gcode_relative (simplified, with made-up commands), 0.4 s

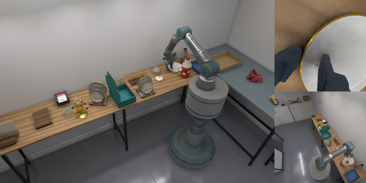R 495 -366 827, -14 -28 -95, -40 -86 31, 32. Base. Camera -160 1522 2283, 37 -63 -68, -87 -50 -1

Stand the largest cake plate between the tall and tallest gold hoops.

G91 G1 X-1.5 Y-2.1 Z-5.7
